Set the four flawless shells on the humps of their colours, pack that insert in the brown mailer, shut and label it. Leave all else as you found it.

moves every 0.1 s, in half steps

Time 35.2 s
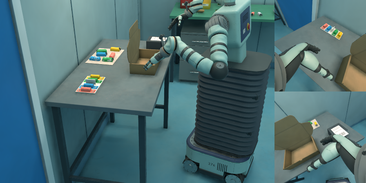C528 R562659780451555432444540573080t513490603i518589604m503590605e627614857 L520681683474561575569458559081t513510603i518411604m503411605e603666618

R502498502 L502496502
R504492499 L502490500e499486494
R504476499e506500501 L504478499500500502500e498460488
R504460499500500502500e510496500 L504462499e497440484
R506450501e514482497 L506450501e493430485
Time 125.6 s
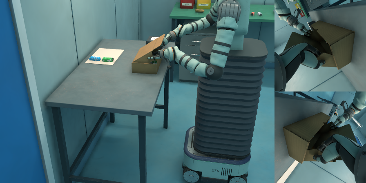C528 R531690778409537519479500402001t511521604i517535603m503536603e635663832 L519690721409537519479501402000t512466603i518455603m503454604e602676637

Rt501495500i501507501m500507500
Rt501491500i501518502m499521501
Rt501490500i500521502m500520501
Rt501494500i500517501m501513501
Rt500499500i500511500m501509501
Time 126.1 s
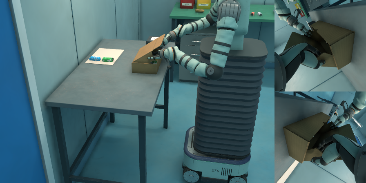C528 R531690779409537519479500402032t512511604i518556605m503556604e635662832 L519690721409537519479501402000t512466603i518455603m503454604e602676637

Rt500503500
R506496499i500504500
R523488495500500502500t500496500i500508500m500508500
R545478489t500490500i500512500m500512500
R567468488t500492500
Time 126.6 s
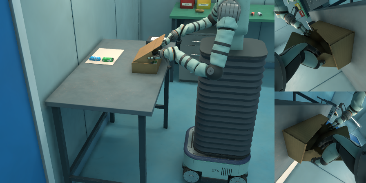C528 R536688778409537519479500402046t512509604i518568605m504568605e640663833 L519690721409537519479501402000t512466603i518455603m503454604e602676637

R579460487498500498500
R567460480488500492500
R547466470479498486500
R532470467474498483500
R524474466472498481500
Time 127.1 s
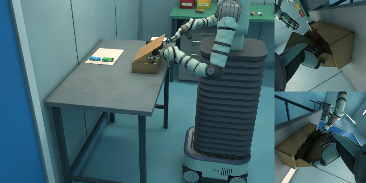C528 R552679771413548513479488403056t512505604i518573605m504573605e650661835 L519690721409537519479501402000t513466603i518455603m503454604e602676637

R521476465472498481500
R521476465472496481500
R517476466472496481500
R511474467472498481500
R502470469472498481500
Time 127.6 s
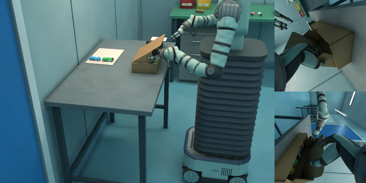C528 R558674761423564495477466409056t512505604i518573605m504573605e647661835 L519690721409537519479501402000t513466603i518455603m503454604e602676637

R490466473472498481500
R481466476472498483500 Lt505486494i499511495m501504498
R477466476472498483500e456500497
R477464476472496481500e456500497
R477466476472496481500e456498495
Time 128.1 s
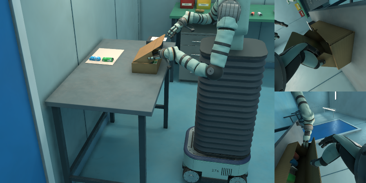C528 R553665754436573475471447420056t512505604i518573605m504573605e636661834 L519690721409537519479501402000t513466603i518456604m504455604e602676637

R473472477474498483500e456496495
R466484483476500485500t500505500i500497500m500497500
R458510493486500491500t500510500i500491500m500492500
R454534504t500512500i500488500m500488500
R467540507498500500500t500505500i500497500m500499500
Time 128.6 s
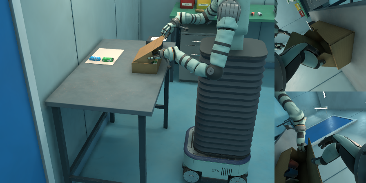C528 R543666750445574462465438429040t513513604i518565605m504566605e625659834 L519690721409537519479501402000t513466603i518456604m504455604e602676637

R485534505t501511499i499494500m500498500 Lt503489496i499509496m500503499
R496518501t501519496i499489498m500495499 Lt501496499i500503499m500501500
Rt501519495i499487497m500492498 Lt500501500i500499500m500499500
Rt499495501i500501500m500499500 Lt500501500i500499500m500499500
R502498500t499488503i501505501m500500501 Lt500502500i500498500m500498500
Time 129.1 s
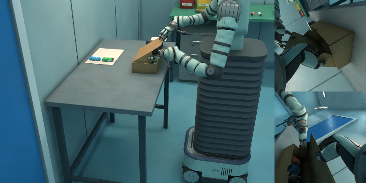C528 R540671751445574461465438430015t514530601i517556604m504560604e625658834 L519690721409537519479500402001t513467603i518454604m504453604e602676637

Rt499486503 Lt500502500i500498500m500497500
Rt500494501i501503501 Lt500506500i500494500m500493500
Rt500499500 Lt500509501i500491501m500491501
L502496500t500509501i500492501
Li500494501m500495500
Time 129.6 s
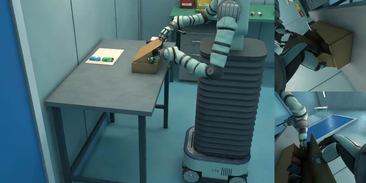C528 R540671751445574462465438430031t513517604i518562606m504561605e625658834 L519690721409537519479500402016t513474604i518446605m504445605e602676637

Lm500498500
hold
Ri500499500 L506496499t500501500
L523488495
L545480489
